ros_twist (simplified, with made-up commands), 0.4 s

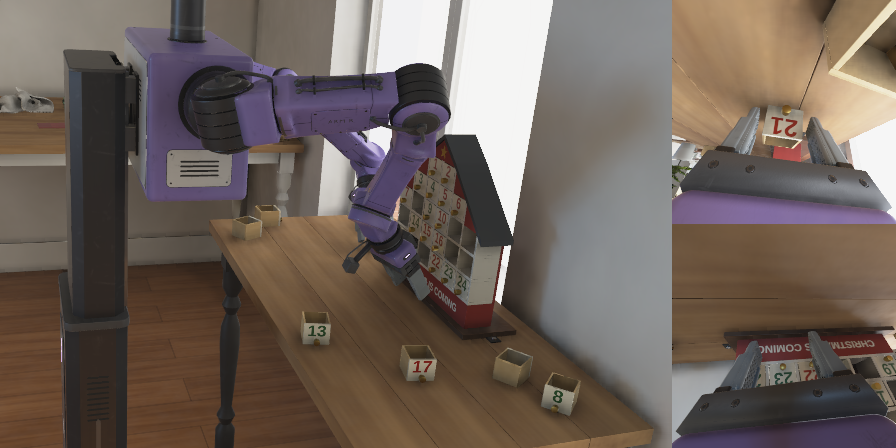R 499 -97 858, 56 14 -82, -25 97 0, 66. L 596 301 808, -4 -57 -82, 100 -7 0, 66. Base. Camera -223 -1455 1505, 35 88 -33, 94 -34 9

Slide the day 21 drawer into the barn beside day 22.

right_twist: {linear: {x: -0.136, y: -0.065, z: -0.011}, angular: {x: 0.00, y: -0.01, z: 0.72}}
right_gripper: {position: 0.066}
left_twist: {linear: {x: 0.000, y: -0.001, z: 0.057}, angular: {x: 0.00, y: 0.00, z: 0.02}}
left_gripper: {position: 0.009}
cmd_vel: {linear: {x: 0.000, y: 0.000}, angular: {z: 0.000}}
